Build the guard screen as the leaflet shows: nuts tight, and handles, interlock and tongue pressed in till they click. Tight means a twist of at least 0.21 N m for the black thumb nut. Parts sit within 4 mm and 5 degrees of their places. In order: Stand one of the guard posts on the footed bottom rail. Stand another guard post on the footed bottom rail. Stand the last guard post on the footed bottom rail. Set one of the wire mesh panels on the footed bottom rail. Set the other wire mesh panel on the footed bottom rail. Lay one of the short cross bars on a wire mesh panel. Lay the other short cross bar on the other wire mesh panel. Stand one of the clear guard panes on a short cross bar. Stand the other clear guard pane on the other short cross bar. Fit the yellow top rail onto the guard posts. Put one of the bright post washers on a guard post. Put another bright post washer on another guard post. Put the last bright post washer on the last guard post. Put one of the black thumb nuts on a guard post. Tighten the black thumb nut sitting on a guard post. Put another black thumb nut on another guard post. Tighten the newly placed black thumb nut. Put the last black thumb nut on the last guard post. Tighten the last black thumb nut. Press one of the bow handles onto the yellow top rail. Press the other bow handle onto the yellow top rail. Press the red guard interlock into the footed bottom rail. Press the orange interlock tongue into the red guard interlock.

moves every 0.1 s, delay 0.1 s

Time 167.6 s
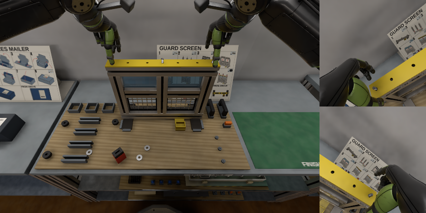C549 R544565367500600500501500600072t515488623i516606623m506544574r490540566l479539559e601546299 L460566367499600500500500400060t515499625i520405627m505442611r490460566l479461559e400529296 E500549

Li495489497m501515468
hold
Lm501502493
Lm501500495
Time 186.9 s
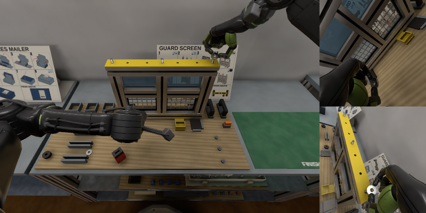C549 R549568368500600499430500571009t517529607i518564608m506544567r490541560l479540555e607544294 L478615324483598501479497402009t518471607i518436608m506456567r490458560l478460554e405569301 E500549

L487451517498516495500e470467486
L486452518498516495500
L485454520498517495500
L483456523498517495500
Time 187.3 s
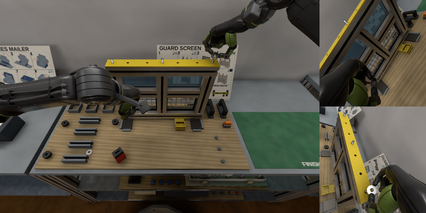C549 R549568368500600499430500571009t517529607i518564608m506544567r490541560l479540555e607544294 L473595332490599502455497411009t518471607i518436608m506456567r490458560l478460554e392557294 E500549

L482458526499516495500t500496498i501504498
L482460529499516495500m500499499r500500499
L482463531498516495500t500495498m500499498r500500498l501499499
L481465534498515496500
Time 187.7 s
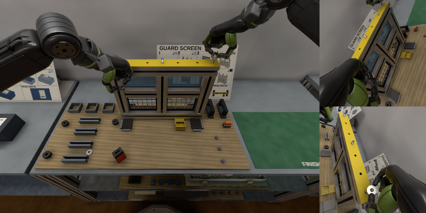C549 R549568368500600499430500571009t517529607i518564608m506544567r490541560l479540555e607544294 L466579344496600501437499422009t518471607i518436608m506456567r490458559l478460554e389553291 E500549

L482469536500509498500l500499499
L483472537501503499500m500500499
L484480535
L486488531e513491510
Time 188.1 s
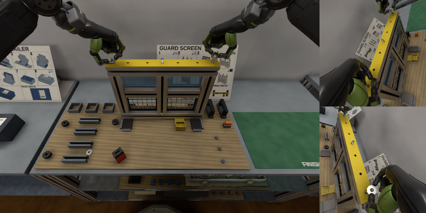C549 R549568368500600499430500571009t517529607i518564608m506544567r490541560l479540555e607544294 L459567360500600500429500429010t518470607i518436608m506455565r490458558l478459553e392549294 E500549

L491501520
L496510509
L498509502t499496498r500499499
Lt499497499i500503499m500500501r499500500
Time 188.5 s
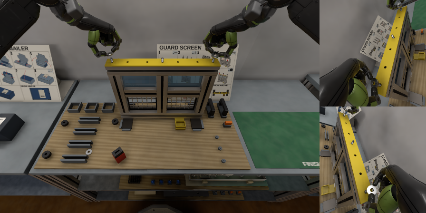C549 R549567368500600499430500571009t517529607i518564608m506544567r490541560l479540555e607543294 L455568368500600500429500429010t518471607i518436608m506455565r490458558l478459553e395548296 E500549

L500500499m500501502r500500501l501501501
Lt500497499r500501502
Lm500500502l501501502
hold
